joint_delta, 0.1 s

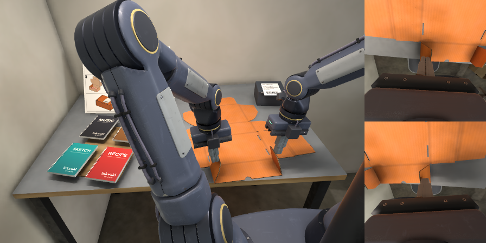R joints -31 19 -13 122 -12 44 28, 346 -102 77, 0 12 -99, 0 -99 -12, 0. L joints -15 18 5 123 -19 45 35, 345 103 77, 0 -13 -99, 0 -99 13, 0. Torso joints 439. Base. Camera -176 226 596, 82 -5 -58, -10 -99 -6

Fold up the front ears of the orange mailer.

R565519538520583425413500 L552522524521561416432505 B500500500
